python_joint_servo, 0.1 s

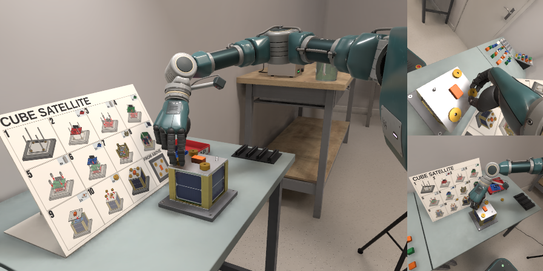R joints 96 44 -104 91 126 -60 -63, 527 -73 123, 0 -1 -100, -13 99 -1, 16, tips 15 32 124, 24 64 125, 6 62 125, -10 41 57, -22 41 52. Torso joints 630. Base. Camera 269 620 420, 26 -91 -31, -96 -27 -1
arm.servo_j([1.671, 0.760, -1.807, 1.583, 2.204, -1.041, -1.093])
arm.gripper.move(0.016)
arm.move_thumb(0.015, 0.032, 0.124)
arm.move_index(0.024, 0.064, 0.125)
arm.move_middle(0.006, 0.062, 0.125)
arm.move_ring(-0.010, 0.041, 0.057)
arm.move_little(-0.022, 0.041, 0.052)
torso.move(0.630)
base.move(0.000, 0.000, 0.000)

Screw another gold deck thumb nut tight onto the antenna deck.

arm.servo_j([1.801, 0.834, -1.971, 1.775, 2.015, -0.732, -0.575])
arm.gripper.move(0.001)
arm.move_thumb(0.017, 0.044, 0.120)
arm.move_index(0.023, 0.057, 0.123)
arm.move_middle(0.006, 0.056, 0.122)
arm.move_ring(-0.010, 0.042, 0.056)
arm.move_little(-0.021, 0.041, 0.052)
base.move(0.000, 0.000, -0.001)
